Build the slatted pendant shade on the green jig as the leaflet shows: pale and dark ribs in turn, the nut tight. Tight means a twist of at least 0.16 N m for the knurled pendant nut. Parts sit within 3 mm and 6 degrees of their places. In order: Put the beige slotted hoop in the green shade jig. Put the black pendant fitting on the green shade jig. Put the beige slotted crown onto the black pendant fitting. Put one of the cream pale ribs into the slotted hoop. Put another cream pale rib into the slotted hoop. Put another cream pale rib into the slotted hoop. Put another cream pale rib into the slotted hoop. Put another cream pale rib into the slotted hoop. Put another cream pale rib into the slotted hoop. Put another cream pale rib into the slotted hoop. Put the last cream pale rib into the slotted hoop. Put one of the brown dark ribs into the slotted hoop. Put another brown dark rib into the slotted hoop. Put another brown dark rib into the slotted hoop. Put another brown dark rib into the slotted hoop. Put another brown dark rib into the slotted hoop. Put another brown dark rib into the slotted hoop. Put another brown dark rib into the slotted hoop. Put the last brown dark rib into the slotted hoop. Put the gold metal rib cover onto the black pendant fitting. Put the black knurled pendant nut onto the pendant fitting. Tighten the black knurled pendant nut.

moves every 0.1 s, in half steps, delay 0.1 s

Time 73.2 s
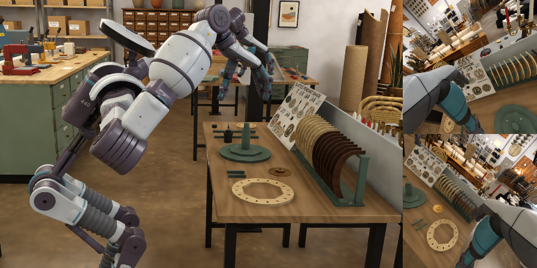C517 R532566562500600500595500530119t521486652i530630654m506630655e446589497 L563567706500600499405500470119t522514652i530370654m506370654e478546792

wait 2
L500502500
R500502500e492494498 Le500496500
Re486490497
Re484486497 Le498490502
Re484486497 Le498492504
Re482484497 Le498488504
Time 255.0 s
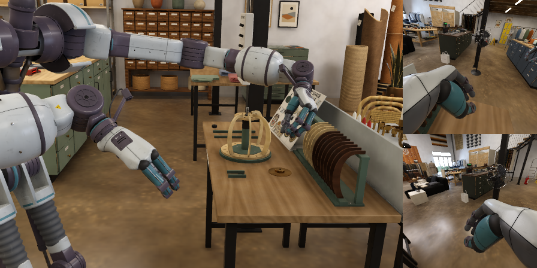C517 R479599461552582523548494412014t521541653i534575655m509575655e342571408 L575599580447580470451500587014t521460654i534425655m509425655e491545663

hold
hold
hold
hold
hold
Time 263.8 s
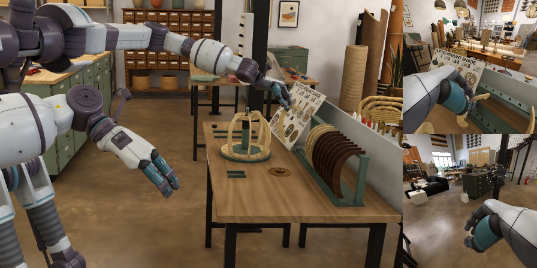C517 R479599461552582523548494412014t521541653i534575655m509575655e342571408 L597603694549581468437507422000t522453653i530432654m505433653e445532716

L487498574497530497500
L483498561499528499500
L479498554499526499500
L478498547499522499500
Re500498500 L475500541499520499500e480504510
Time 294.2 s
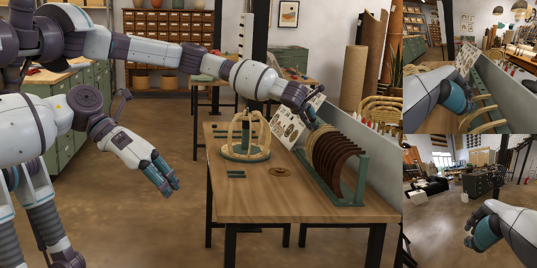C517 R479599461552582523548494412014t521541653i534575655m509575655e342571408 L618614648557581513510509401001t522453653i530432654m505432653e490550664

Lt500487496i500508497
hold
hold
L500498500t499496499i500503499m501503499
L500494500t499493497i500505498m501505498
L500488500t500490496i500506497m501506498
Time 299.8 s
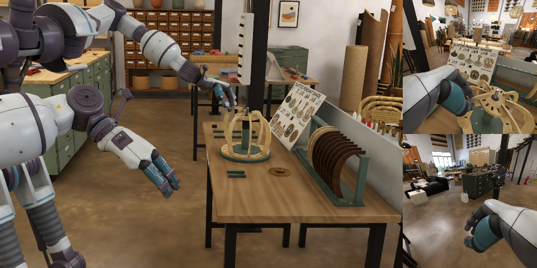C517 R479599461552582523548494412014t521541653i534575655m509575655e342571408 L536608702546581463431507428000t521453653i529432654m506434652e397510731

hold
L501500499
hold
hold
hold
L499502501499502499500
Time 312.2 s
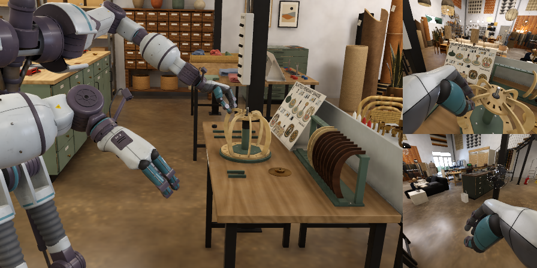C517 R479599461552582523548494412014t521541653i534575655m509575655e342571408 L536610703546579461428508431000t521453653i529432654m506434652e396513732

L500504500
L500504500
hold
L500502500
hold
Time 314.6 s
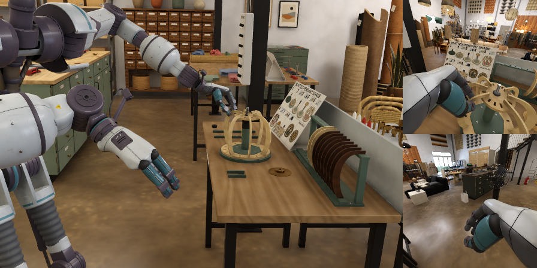C517 R479599461552582523548494412014t521541653i534575655m509575655e342571408 L536613702546580461428508431004t521456653i530430654m506432653e396515732

L499498501i501497500m500497500
L493490504i503498500m501497501
L487476509t500501500i503498500m502496501
L484456512i503498500m502497501
L485436513
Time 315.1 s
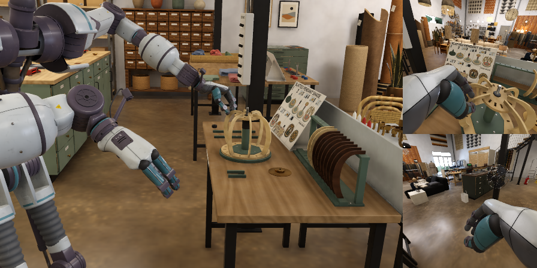C517 R479599461552582523548494412014t521541653i534575655m509575655e342571408 L534609704546579461428508431012t521459653i532426654m508426654e393511732

L490416509m501499501
L496406501
L500404500500500500500
L501412501
L500434500
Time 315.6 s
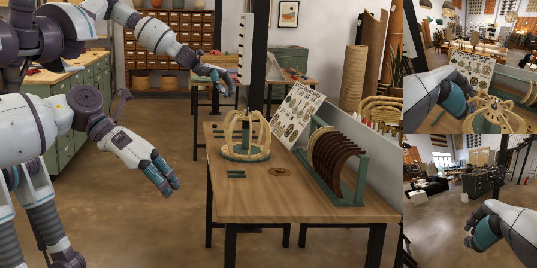C517 R479599461552582523548494412014t521541653i534575655m509575655e342571408 L532589705546580461428508431014t521459653i533425654m509425655e389495729

L500460500
L501482501e502476490
hold
hold
hold
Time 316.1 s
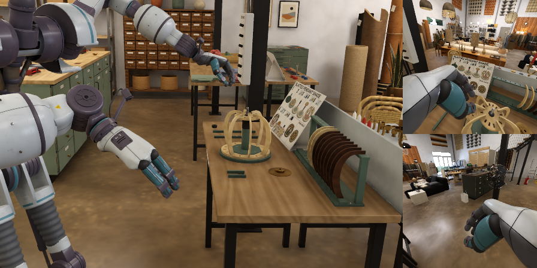C517 R479599461552582523548494412014t521541653i534575655m509575655e342571408 L532579705546579461428508431014t521459653i533425654m509425655e388485725

hold
L500500500
L506502500500498500500
L513506502
L518510502500496500500
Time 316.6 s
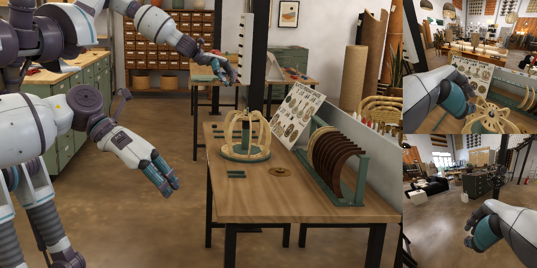C517 R479599461552582523548494412014t521541653i534575655m509575655e342571408 L533579705547579461428508431014t521459653i533425654m509425655e389486725

L522514504500494500500
L527516503499492499500
L532518503499492499500
L540520502500490500500
L547522501500490500500e538544509
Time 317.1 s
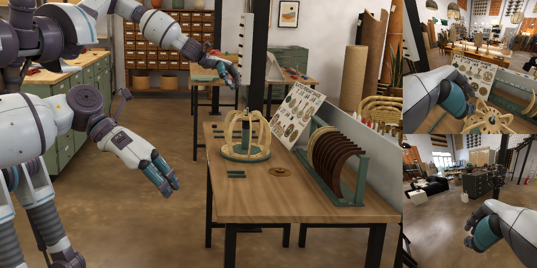C517 R479599461552582523548494412014t521541653i534575655m509575655e342571408 L540583706549579463433508427014t521459653i533425654m509425655e394491727

L550526498499488499500
L554526497499486499500
L558526493499486499500
L563528489500486500500e558556501
L564528485500484500500e561562499
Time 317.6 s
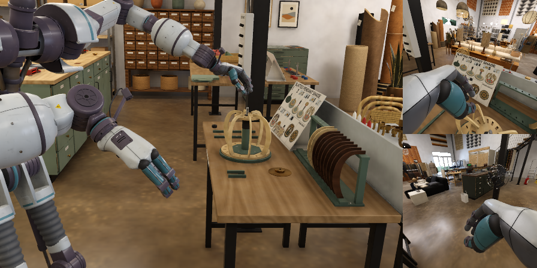C517 R479599461552582523548494412014t521541653i534575655m509575655e342571408 L554590706553578468441507419014t521459653i533425654m509425655e406502728

L566526481499484499500e564560493
L569526475499484499500e571558486
L571526471500482500500e577560481
L571522465500482500500e580556476
L571518460500482500500e579552471
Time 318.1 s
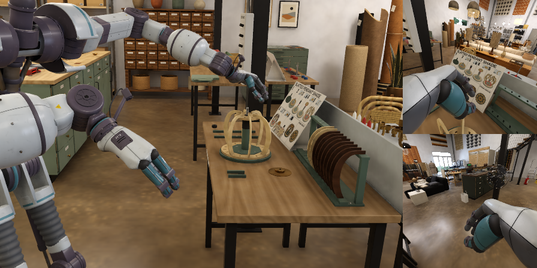C517 R479599461552582523548494412014t521541653i534575655m509575655e342571408 L572597700557578475454505411014t521459653i533425654m509425655e424518726

L570516452501482499500e581548464
L569510448501482499500e581546459
L565510444500482500500
L565500438500482500500
L560500435500482500500
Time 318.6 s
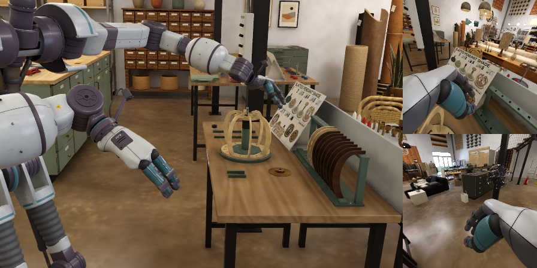C517 R479599461552582523548494412014t521541653i534575655m509575655e342571408 L591600687561578483468504405014t521459653i533425654m509425655e445531716

L556494430501482499500e581530440
L552490429503482500500e574520438
L550484427503482500500e573518434
L543486428501484501500e571516433
L534492434503484503500e563514435
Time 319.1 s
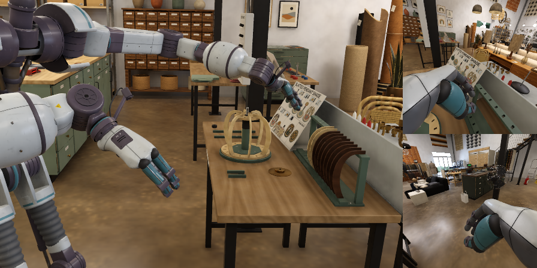C517 R479599461552582523548494412014t521541653i534575655m509575655e342571408 L605597668562578494485505401014t521459653i533425654m509425655e468539698

L530486435503484503500e557510435
L526482439503484503500e553504436
L521484443501484504500e548502437
L517486444501486504500e544502441
L515480448503488503500e538498444
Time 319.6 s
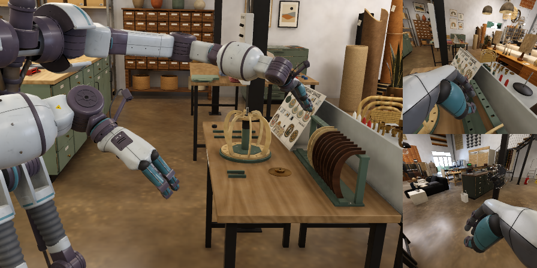C517 R479599461552582523548494412014t521541653i534575655m509575655e342572408 L611594654560580503497505400014t521459653i533425654m509425655e479540684

L511484452503490503500e534498448
L509480457503490503500e528494453
L506484462503490503500e525496459
L504486466503492500500e520496466
L504486472503494500500
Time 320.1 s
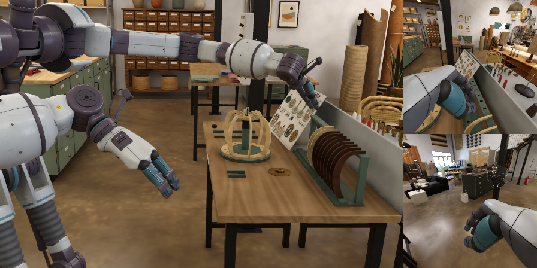C517 R479599461552582523548494412014t521541653i534575655m509575655e342572408 L614589642557581510507508401014t521459653i533425654m509425655e489539670

L502488482501496501500
L501494486
L500496494500498500500
L500498497
hold
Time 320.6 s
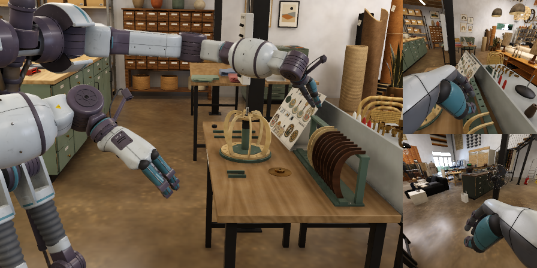C517 R479599461552582523548494412014t521541653i534575655m509575655e342571408 L614587639557581512509508401014t521459653i533425654m509425655e490539666

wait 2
L500510500
L500522500
L500544500
L500560500
L500572500e502522490
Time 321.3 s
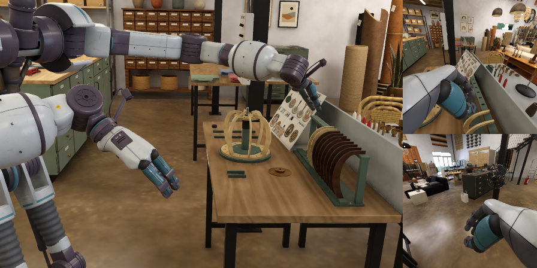C517 R479599461552582523548494412014t521541653i534575655m509575655e342571408 L614592638557581512509508401014t521459653i533425654m509425655e490541666

L500568500e502518490
L500548500
L499532501
L500514500
hold
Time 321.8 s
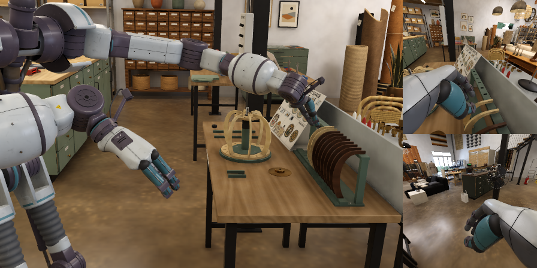C517 R479599461552582523548494412014t521541653i534575655m509575655e342571408 L614607639557581512509509401014t521459653i533425654m509425655e491546663

hold
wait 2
L501504499
L504510499
L510520499
L515526502501500499500
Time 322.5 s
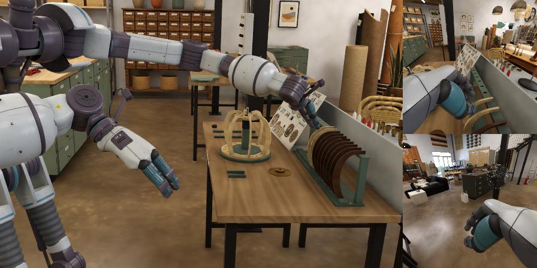C517 R479599461552582523548494412014t521541653i534575655m509575655e342571408 L615609638557581512509508401014t521459653i533425654m509425655e491547663

L514526506
L514520509
L510512508
L505508506
hold
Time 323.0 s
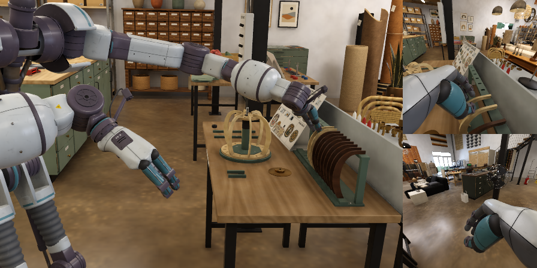C517 R479599461552582523548494412014t521541653i534575655m509575655e342571408 L618614640557581513509509401014t521459653i533425654m509425655e492550659

hold
hold
Lt500496500i498503500m498505499
hold
Lt500495500i498503500m499505499
Lt501494500i498504500m499505499
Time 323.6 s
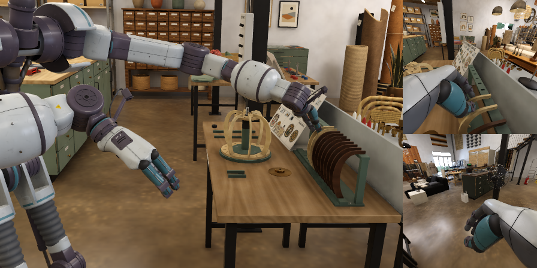C517 R479599461552582523548494412014t521541653i534575655m509575655e342571408 L618614640557581513509509401006t522455653i531428654m507430654e492550659

Lm499505499
Lt501492499i499504499m499506498
Lt501490498i500505499m499507497
Lt501488496i500505498m500507496
Lt501489497i500505499
Li500506498m501507496
Lt500488496
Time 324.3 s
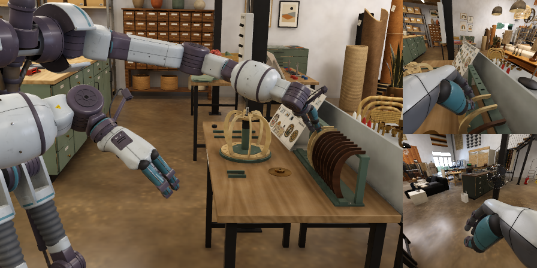C517 R479599461552582523548494412014t521541653i534575655m509575655e342571408 L618614640557581513509509401000t522453654i530432654m506432653e492550659

hold
hold
L500498500
L500496500
L500490500
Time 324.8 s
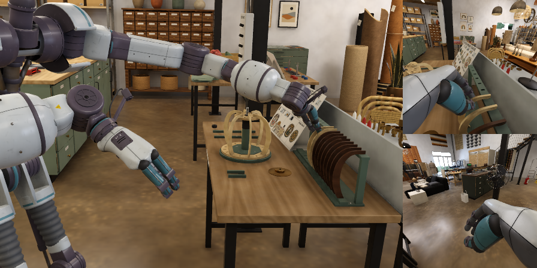C517 R479599461552582523548494412014t521541653i534575655m509575655e342571408 L618614640557581513509509401000t521453654i530432654m506432653e492550659

L500484500
L500480500
L500482500
L500488500
L500494500
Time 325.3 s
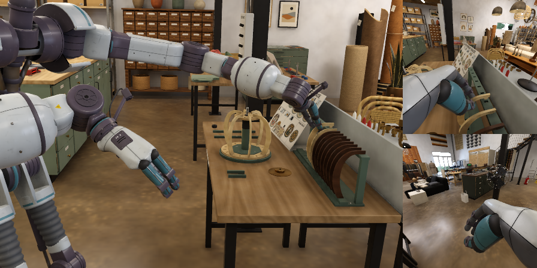C517 R479599461552582523548494412014t521541653i534575655m509575655e342571408 L618610640557581513509509401000t521453654i530432654m506433653e492548660

L500498500
hold
hold
L497486500
L494468500e499480511
L490440501
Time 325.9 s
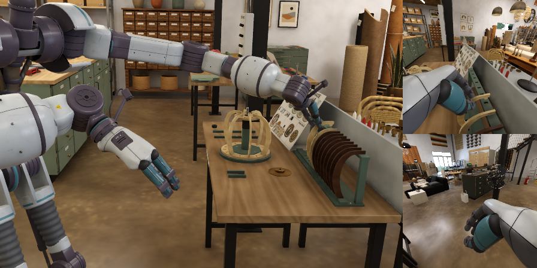C517 R479599461552582523548494412014t521541653i534575655m509575655e342571408 L618606640557581513509509401000t521453654i530432654m506433653e492546661

L486418502
L484402503
L486400502e490460525
L486402502500502500500e490458525
L483402502e490462525
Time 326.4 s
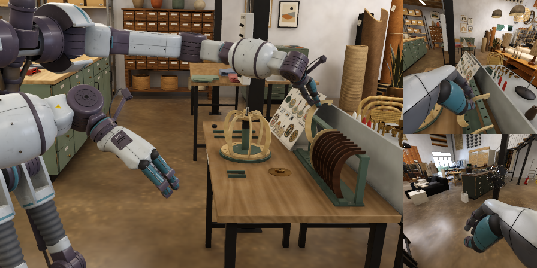C517 R479599461552582523548494412014t521541653i534575655m509575655e342571408 L614585640558581512509509401000t521453654i530432654m506433653e490539667

L474412507e484470530
L464422511e481474536
L454434520499502499500e474478548
L443450527e465484556
L432464535e456488564
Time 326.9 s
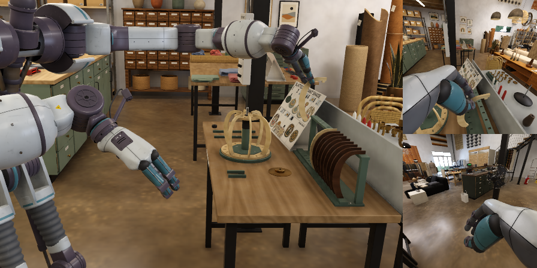C517 R479599461552582523548494412014t521541653i534575655m509575655e342572408 L605564643558580511507508401000t521453654i530432654m506433653e485531676

L420478540
L409494545
L403498548499502501500
L400502550
L398504552
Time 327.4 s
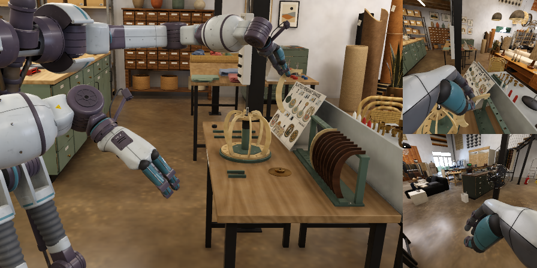C517 R479599461552582523548494412014t521541653i534575655m509575655e342571408 L582559654559580510506508401000t521453654i530432654m506433653e471530695

L398502552
L398502552500502503500
L400504550
L400502550499500501500
L400504550499500501500
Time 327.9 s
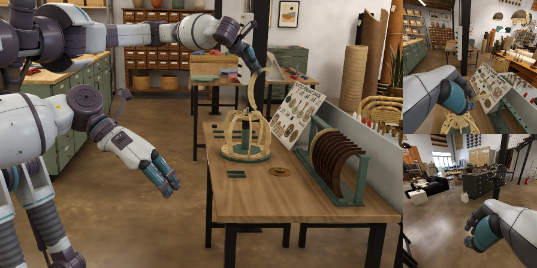C517 R479599461552582523548494412014t521541653i534575655m509575655e342571408 L553560669559580509505508400000t521453654i530432654m506433653e443528717

L400504550e398494552
L406508548499502501500e399500543
Re500496500 L417516543e406502537
L432526535
L448534529499500501500
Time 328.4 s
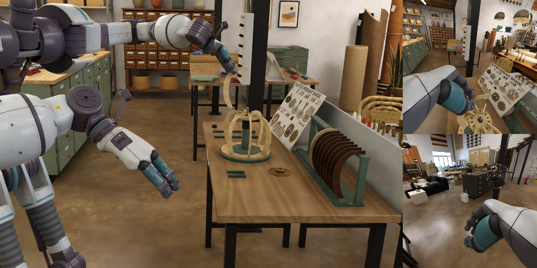C517 R479599461552582523548494412014t521541653i534575655m509575655e343572408 L532562680560580508504507400000t521453654i530432654m506433653e422527727

L465552521
L481554515499502501500
L494566508
L501574504
L507578502e516504497
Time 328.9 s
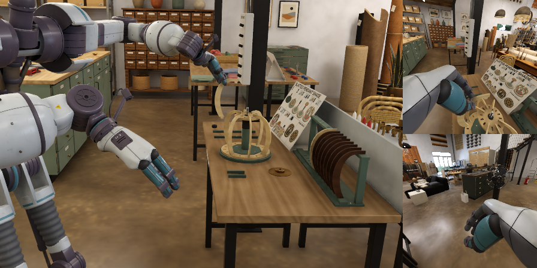C517 R479599461552582523548494412014t521541653i534575655m509575655e342571408 L525576684559580507503507400000t521453654i530432654m506433653e411526730

L511578501500502500500e516508497
L511578501
L508580500
L508572500499500499500
L508570500497502500500
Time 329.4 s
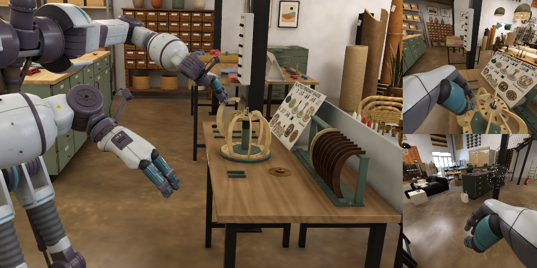C517 R479599461552582523548494412014t521541653i534575655m509575655e343571408 L528597684560580507502507400000t521453654i530432654m506433653e417526729

L507552502
L503532500
L500514500
hold
hold
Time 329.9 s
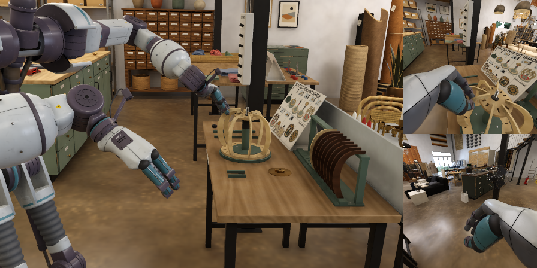C517 R479599461552582523548494412014t521541653i534575655m509575655e343571408 L529607684560580505501506400000t521453654i530432654m506433653e421527727

L500500500
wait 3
L499502501
L499506501501500499500
L499510501
L500512503500500497500
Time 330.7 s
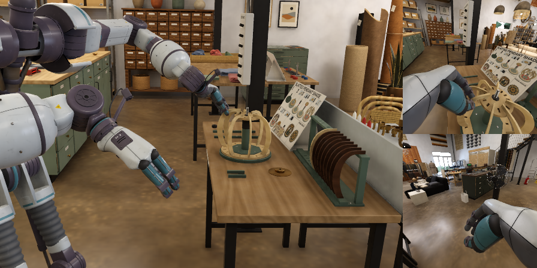C517 R479599461552582523548494412014t521541653i534575655m509575655e342571408 L529608685560580506501506400000t521453654i530432654m506433653e422527727

hold
L499504501
hold
hold
hold
hold
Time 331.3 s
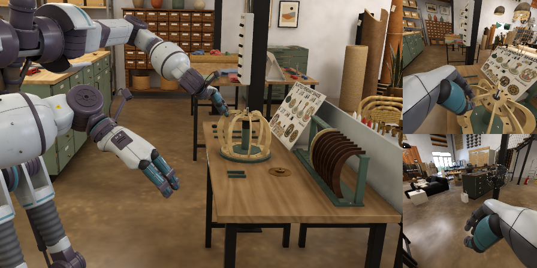C517 R479599461552582523548494412014t521541653i534575655m509575655e343571408 L529610685561579506501506400000t521453654i530432654m506433653e422527727

hold
hold
hold
hold
hold
L500500500499502499500
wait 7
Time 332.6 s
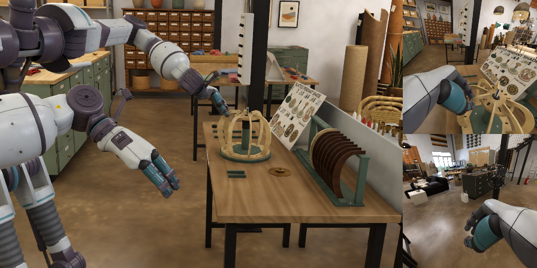C517 R479599461552582523548494412014t521541653i534575655m509575655e343571408 L529610685562579505500505400000t521453654i530432654m506433653e421526727

hold
hold
hold
L500500500500498500500
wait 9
L500502500
L500504500
L500504500
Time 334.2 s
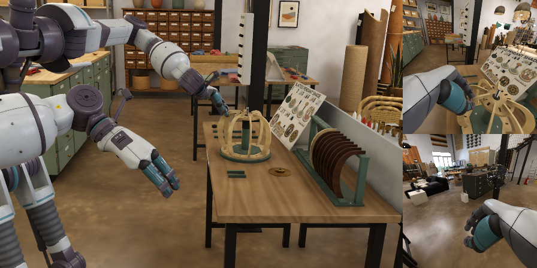C517 R479599461552582523548494412014t521541653i534575655m509575655e343571408 L529610685561579505501505400000t521453654i530432654m506433653e421527727

L500504500
hold
L500502500
L500504500
hold
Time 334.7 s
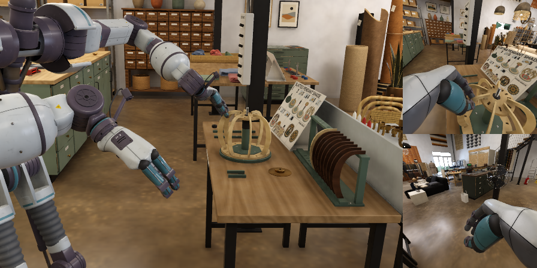C517 R479599461552582523548494412014t521541653i534575655m509575655e343571408 L529611685562579505501506400000t521453654i530432654m506433653e422527727

L500504500
Lt499494498i499505498m500502500
Lt499491496i499507497m500503499
Lt500490496i499508497m501504499
Lt500487495m501506498
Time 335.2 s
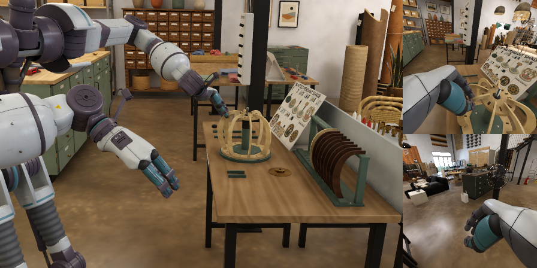C517 R479599461552582523548494412014t521541653i534575655m509575655e342571408 L529611685561579505501506400000t521454653i529433654m506433653e422527727

Lt500486495
Lt500487496
hold
L500504500
L501508499
L501508499
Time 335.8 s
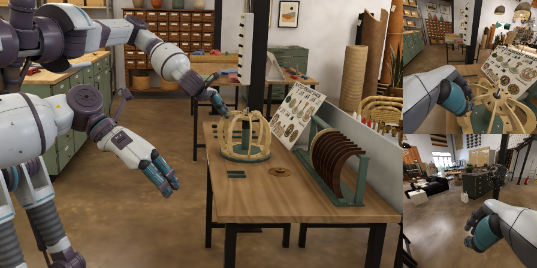C517 R479599461552582523548494412014t521541653i534575655m509575655e343571408 L529612685561579505501506400000t521454653i529433654m506434653e422527727

L500506500
hold
hold
hold
hold
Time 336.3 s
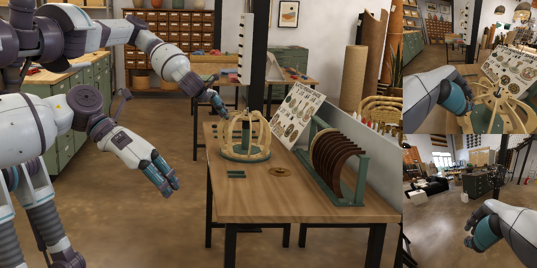C517 R479599461552582523548494412014t521541653i534575655m509575655e342571408 L529613685561579505501506400000t521454653i529433654m506434653e423527727

L501500499t499498500i500501500m500500499
L500500497t499500500i500501500m500501500
L500500497t500500499i500499500m500499500
Lt500500499
Lt500500499i500499500m500499500
Lt500501500i500499500m500498500
Lt500504500i499496500m500496500
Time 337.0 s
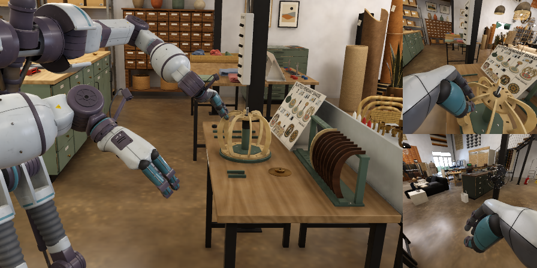C517 R479599461552582523548494412014t521541653i534575655m509575655e343571408 L529613685561579505501505400004t521456653i529431654m506432653e423527727

hold
R500496500 L499498499i501497500m500497500
R500480500 L493490498t501500500i503498500m501497501
R500462500 L486480499i503498500m502497501
R500452500 L480462499i503498501m502497501e467502511
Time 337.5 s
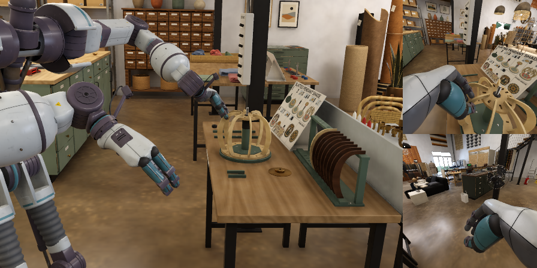C517 R479596461552582523548494412014t521541653i534575655m509575655e343571408 L528611684562579505501505400012t521460653i531427654m507427654e422527727

R499456501 L477450499e463500512
R499474501 L483446499
R501488499 L494454500i501500500
L500476500
hold
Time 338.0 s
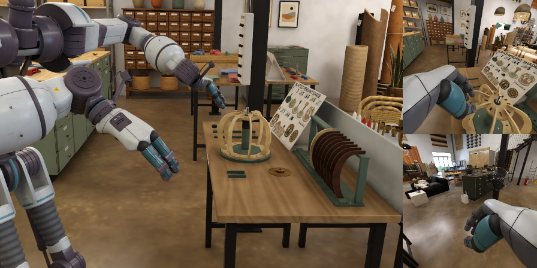C517 R479589461552582523548494412014t521541653i534575655m509575655e344567407 L524599684561579505501505400014t522459653i533425655m509425654e415526729

hold
hold
hold
B500501501
B501503503
B502506505
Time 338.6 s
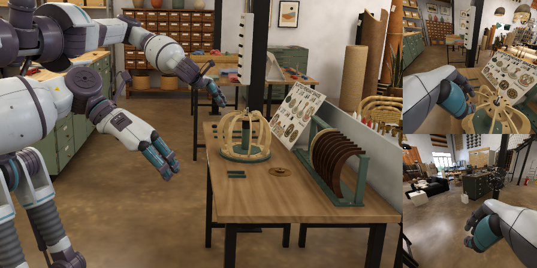C517 R479589461552582523548494412014t521541653i534575655m509575655e345567407 L524599684561579505501505400014t522459653i534425655m509425654e414526729

B503509507
B503512509
B503514511
B504517513
L500500500 B505519515
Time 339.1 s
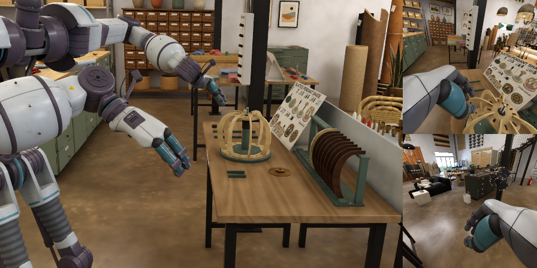C517 R486589468551582524550494414014t521541653i534575655m509575655e353567411 L524599693561579507504506400014t522459653i534425655m509425654e413526735

B506521517
B506523518
B507526520
B507528522
B507529524
